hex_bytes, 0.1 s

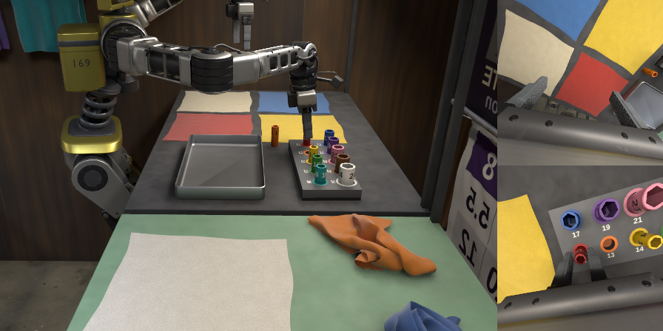R 164 442 1176, 14 99 0, 0 0 -100, 26. L -21 264 1487, 0 100 0, 27 0 -96, 110. Base. Camera 507, 1 42 91, 100 -1 0

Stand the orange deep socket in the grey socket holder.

7E77E477B800800800BD7800800800800800800000800800800
